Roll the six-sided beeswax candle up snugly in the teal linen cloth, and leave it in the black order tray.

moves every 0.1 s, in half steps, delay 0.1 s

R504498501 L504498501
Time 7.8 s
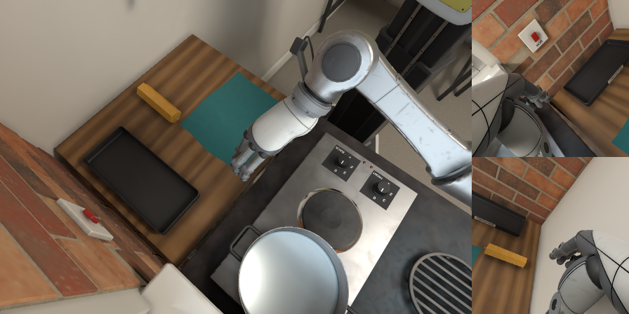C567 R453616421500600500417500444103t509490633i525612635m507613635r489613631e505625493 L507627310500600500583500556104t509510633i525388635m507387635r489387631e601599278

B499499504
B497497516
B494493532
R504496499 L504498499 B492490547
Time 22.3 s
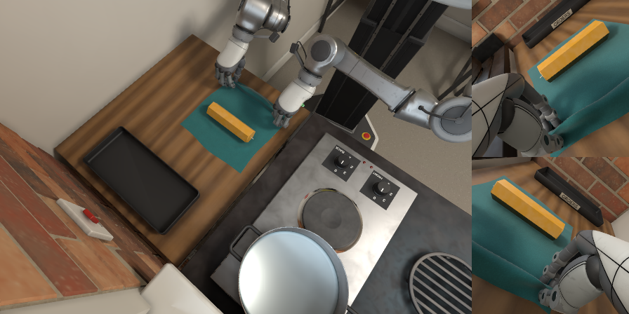C567 R489687398500600500435500424003t516537634i525556635m507556635r489556632e534650499 L528687366500600500566500575010t516467635i525443636m506439635r489443632e620638337

R500502500t501505500i500496499m500495500 Lt502491499i500505499m500505500r500505500
R502494500t500502500i500498500m500499500 L500498498t502490499i500504499m500506500
R500486498t501511497i498495498m500497498 L499488496m500505500
R499476496t502521492i497489495m499493496 L499476496t501493500m500505500e494488492
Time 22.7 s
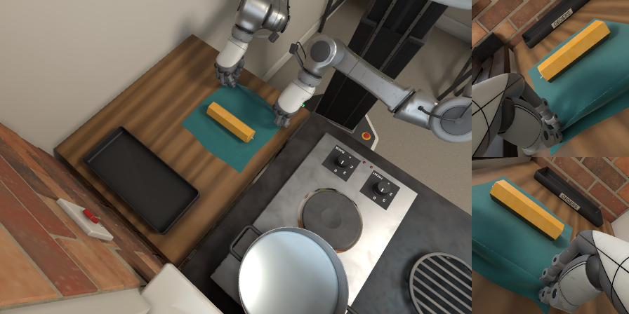C567 R488686398500600500435500424000t516538635i525553635m507554636r489551632e533650499 L527686365500600500566500575000t517460635i526447635m506445636r489448632e620638337

R501468496t503528488i496486493m499490495 L499468496t501496499m500501499e492486490
R499466496500500502500t503528489m499492496 L499468496t502486495i498507497m500504497e492486492
R495470495t503528489 L497472495t503476491i496512495m499508496e491488494
R497482495t503528489 L497482495t504469487i495515493m499510495e493492494
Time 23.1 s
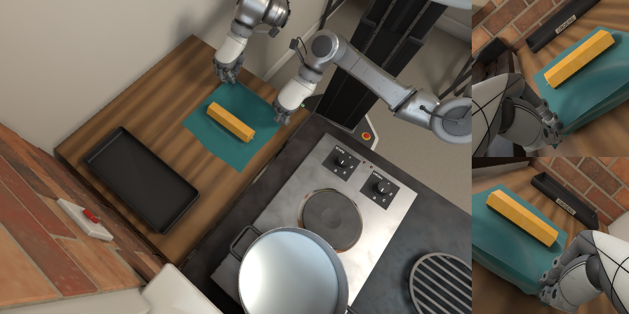C567 R487680396500600500435500424000t517539635i525550634m506551635r489551632e530650498 L526681364500600500566500575000t517460635i526448635m507447635r489449632e618636335

Rt503528489 Lt504469487m499509496
R502498500t503528489 Lt504470487
Rt503528489 L504498501t504470488
Rt503528489 Lt504470488
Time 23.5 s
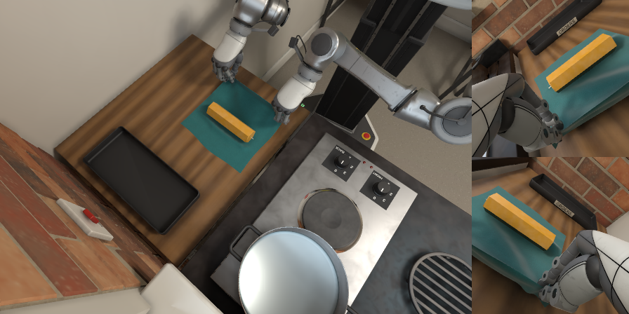C567 R487679396500600500435500424000t517539635i525550634m506551635r489551632e529650497 L526679363500600500566500575000t517459635i526449635m505448635r489449632e618635335

Rt503528489 Lt504470488
Rt503528489 Lt504470488
Rt503528489m499493497 Lt504470487
R504500501t503528489 Lt504470487
Rt503528489 Lt504470488
Rt503528489 Lt504470488
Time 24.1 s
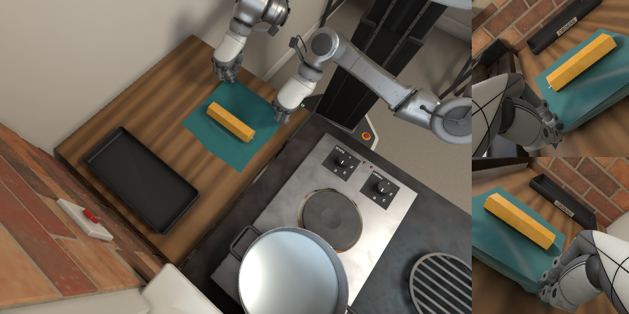C567 R487679396500600500435500424000t517539635i525550634m505550635r489551632e529650497 L526679363500600500566500575000t517459635i526449635m505448636r489449632e618635335

Rt503528489 Lt504470488
Rt503528489 Lt504470488
Rt503528489 Lt504470487
Rt503528489 Lt504470487
Rt503528489 Lt504470487
R491478487502498499500t503528489 L493478488502498499500t504470487
R473446467505496495500t503528489 L475450467505494495500t504470488
R461430450508496494500t503528489 L462436452508494494500t504470488
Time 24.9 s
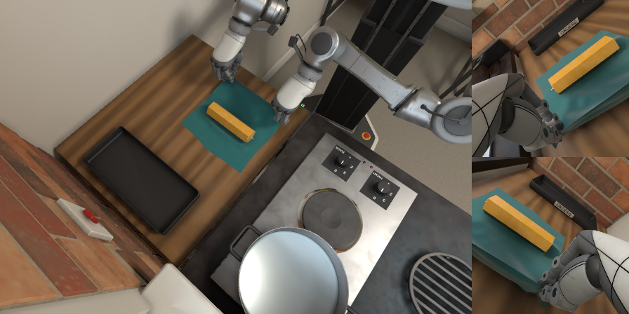C567 R486678395500600500435500424000t517539635i525550634m505549635r489551632e527650496 L525678363500600500565500576000t517459635i526449635m505448636r489449632e617634334

R456436444508498494500t503528489 L457440447508498494500t504470487e466454480
R454452442508498494500t503528489 L456454444507500496500t504470487e468454478
R453466439508500494500t503528489 L454468442507500496500t504470487e471458485
R453488439507500496500t503528489 L455490440507500496500t504470487e471466493
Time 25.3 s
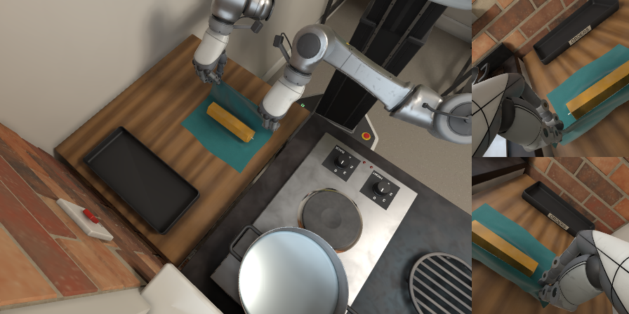C567 R476665382505600507437509423000t517540635i525551634m505549635r489551632e509647480 L515666350506600507563491577000t517459635i526449635m505448636r489449632e610626330

R453510439505500495500t503528489 L455510440505500495500t504470487
R457534447505500495500t503528489 L459534447505500495500t504470487
R464552454507500496500t503528488 L466552455507500497500t504470487
R476564470507500496500t503528488 L479562468507500497500t504470487
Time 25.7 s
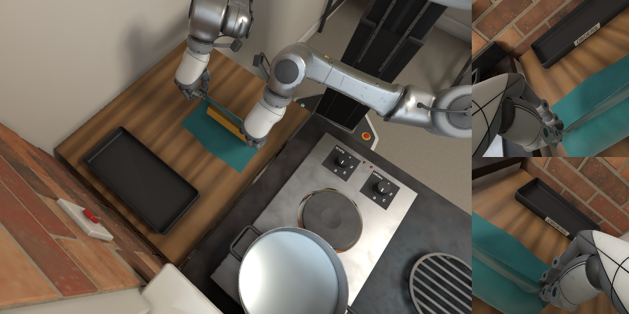C567 R466669370510599512438516424000t517540635i525551634m505550635r489551632e500645465 L505670338511599512562484576000t517459635i526449635m505448636r489449632e604620331

R492572484505500495500t503528488 L491568486505500497500t504470487e485502519
R499556496502500499500t503528488 L501554496502500499500t504470487e487498509
Rt503528489 L504524499502500500500t504470487
R503504503t503528488 Lt504470487
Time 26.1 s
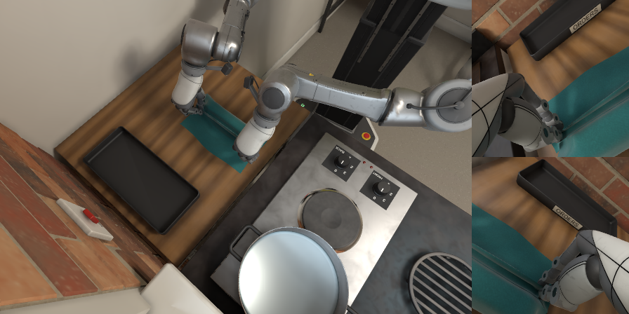C567 R463682367514598517438521424000t517540635i525551634m505550635r489551632e500646459 L503682335514598516562479576000t517459635i526449635m505448636r489449632e601619334

Rt503528488 L504500501t504470487
Rt503528488 Lt504470487
Rt503528488 Lt504470487
Rt503527489 Lt504470488
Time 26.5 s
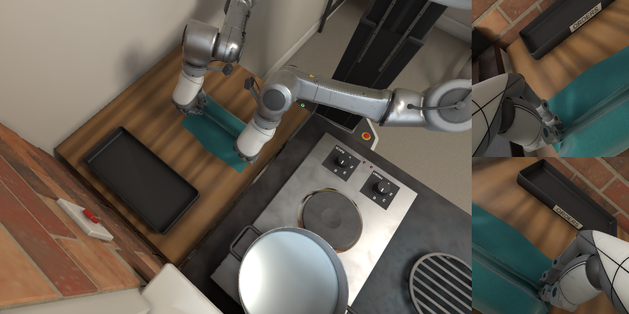C567 R463682367513598516438521424000t517540635i525551634m505550635r489551632e501646460 L503682335513598516562479576000t517459635i526449635m505448636r489449632e601620333

R502500500t501517493i498496498m501503499r500508501 L502500500t502479491i496507497m501502497r500495500
R502502499t498495499i502516503m502519502r500522502 L502502500t500497497i499493500m501489500r500486501
Rt496476500i500533501m502532503r500532501 Lt498511499i500482501m501483501r500482500
R500498498t495471500i500533499m501533500r500525500 L502498499t498515500i500481501m500486500e491488496
R500490498i499522499m500520499r500512498 L500490498t497516501i499482500m500487500r500491499e490478489
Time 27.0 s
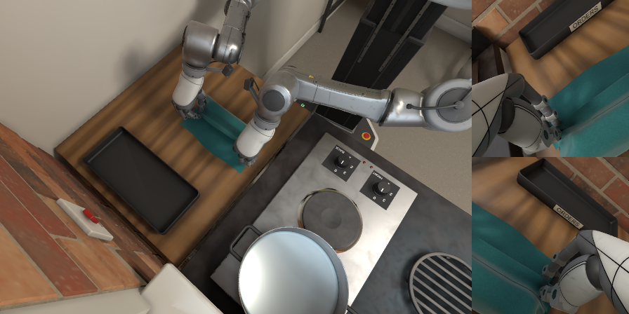C567 R463682367513598516438521424002t517541633i526558636m506560636r489565633e501646459 L503683335513598516562479576000t517457634i525444636m506442635r489440632e601620334

R500482498t499492499i499509499m500509498r500507498 L500482498t499507500i499492499r500493500e491476487
R503460503490502508500r500505499 L504462501492502506500i499498499e502482482
R509442506482504516500i499501500m500501500 L509442504485502513500i500501500m500499500e514486475
R527444506477504519500 L518432510482504514500
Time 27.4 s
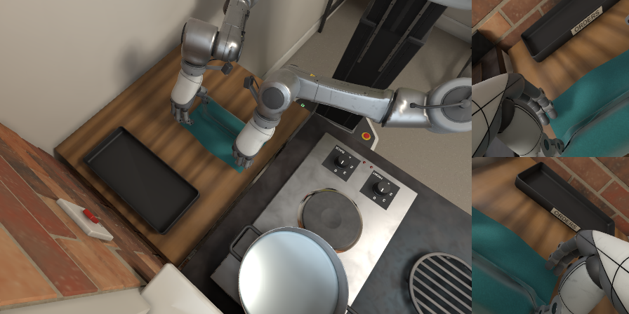C567 R463680366512598515438520424056t513514634i525587635m507587635r489585631e501646460 L502680335513598516562480576030t515473634i525425635m506427635r489427631e601616330

R545462502476502521500 L528436513484504515500
R563484496476500521500 L547450517489506510500
R576500491477498519500 L567464520495508505500
R585508489475498519500 L583472524498510501500
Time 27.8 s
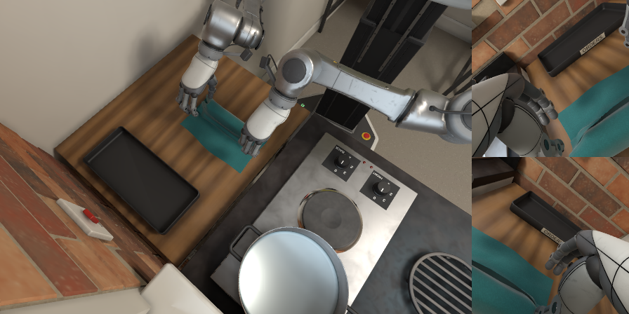C567 R470670366496600496435495424056t513515634i525587636m507587635r488588631e509650468 L507666337502600503566497575030t515473634i525426635m506426635r489425632e608615323

R587508490475498521500 L591474526500510500500e560504463
R582510491476496521500 L592474528500510500500e560502465
R572516490477498519500 L594476529499510498500e560504471
R547530491477498517500 L592476528499508498500e559504475
